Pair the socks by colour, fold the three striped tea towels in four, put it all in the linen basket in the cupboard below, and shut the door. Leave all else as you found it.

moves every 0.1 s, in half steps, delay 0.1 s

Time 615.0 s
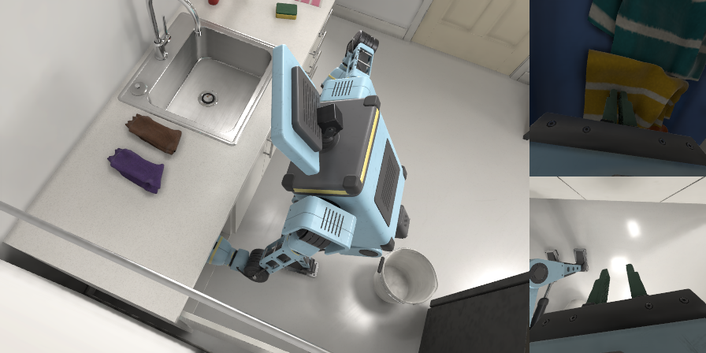C564 R587907506500600500513500599030e617790541 L429910357472596506411472537005e517856327

L519508492498500494500
L519506492498500494500
L513494494499500498500
L502480499500500503504
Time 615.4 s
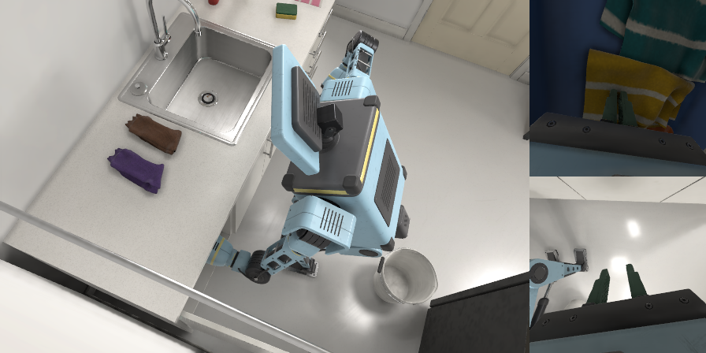C564 R587907506500600500513500599030e617790541 L433909356475597505411475537006e518857326

L494472502503500510500
L491470505507500515504
L489468506509500521500
L488462507513500528508
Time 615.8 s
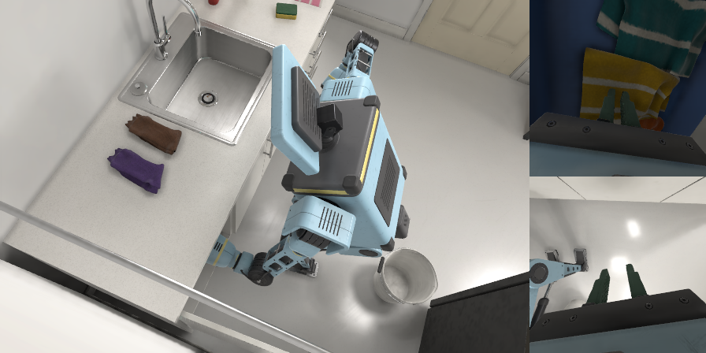C564 R587907506500600500513500599030e617790541 L431903357465593509414464536011e522858324

L492460506513500531500
L497460505513500531507
L499464506513500531500
L501466504511500530504e544510482
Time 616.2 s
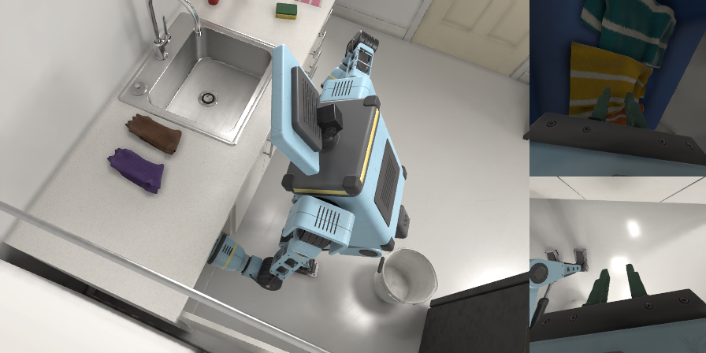C564 R587907506500600500513500599030e617790541 L430894358444581517425442531026e531861320

L503474503509500524500e536506484
L503482500507500518500
L503492500
hold
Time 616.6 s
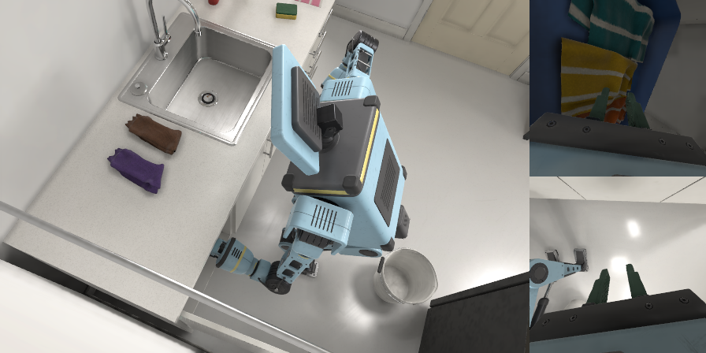C564 R587907506500600500513500599030e617790541 L430890358434572521434431528030e537862318

L500500500
hold
L503500497501500502503
L521494491503500503500
L541488484504500507506
L563484476506500511500
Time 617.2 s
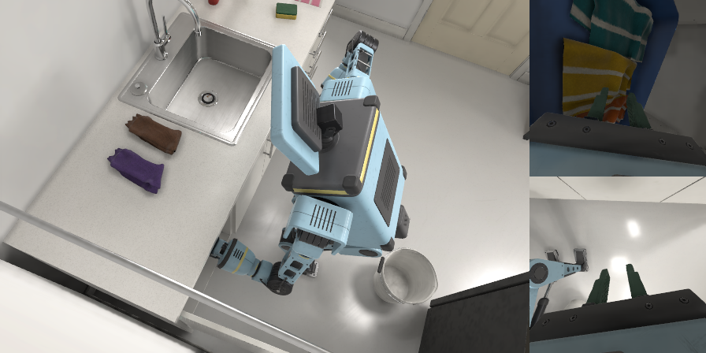C564 R587907506500600500513500599030e617790541 L433889357433570522435429527039e543862315

L580482471507502512505
L584486470505502509500e594486454
L584492470503502503503
L584500470498502488500
